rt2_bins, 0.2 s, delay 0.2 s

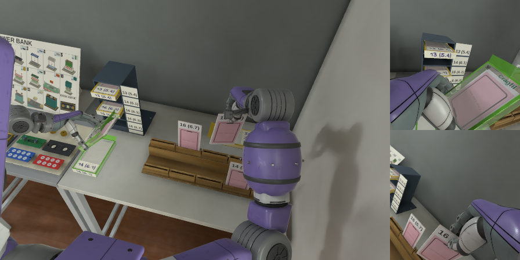R 561 -321 336, 18 14 -97, 92 32 22, 0, tips 15 38 124, 23 53 126, 6 53 125, -10 41 57. L 532 132 153, -1 -70 -72, -100 3 -3, 90, tips 15 8 124, 21 -97 126, 4 -97 126, -13 -97 122. Base. Camera -6 -326 857, 68 13 -72, 23 -97 5

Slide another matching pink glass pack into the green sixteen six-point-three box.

0 112 162 144 139 103 169 255 128 128 128 128 128 128 128 128 128 128 128 128 128 128 128 128 128 128 55 128 128 128 128 128 128 128 128 128 128 128 128 128 128 128
